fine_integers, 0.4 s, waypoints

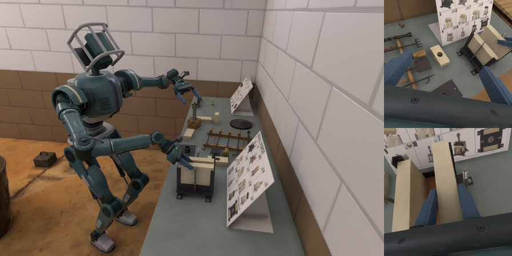R 661 -95 160, 74 26 -62, 33 -94 0, 32. L 484 269 346, 78 -30 -55, -36 -93 0, 110. Base. Camera 1073 -967 826, -38 81 -44, 90 44 2
66134,-9477,15978,-26691,-4622,-12846,3189,48373,26900,34571,25745,-4774,13972,10986,0,0,0

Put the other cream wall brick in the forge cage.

66026,-9541,15923,-26624,-4631,-12987,0,48310,26869,34615,25758,-4818,13934,10986,3,-14,0
